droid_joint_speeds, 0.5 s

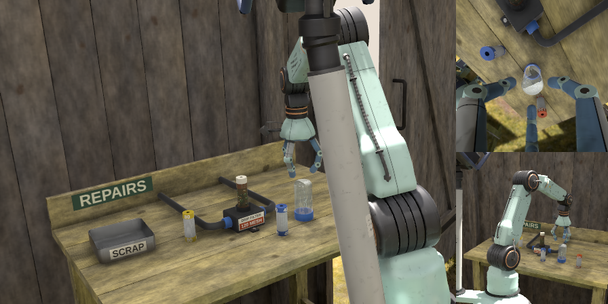R joints 37 14 95 7 62 40, 381 -277 970, 0 0 -100, 18 -98 0, 60, tips 0 -38 146, 33 19 146, -33 19 146. Torso joints 176. Base. Camera -421 810 1426, 67 -68 -28, -72 -69 -7

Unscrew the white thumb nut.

[-0.43, 0.02, -0.26, -0.08, 0.20, 2.18, 0.68, 0.000, 0.013, 0.001, -0.014, -0.008, -0.001, 0.013, -0.006, 0.001, 0.000, 0.000, 0.000, 0.000]
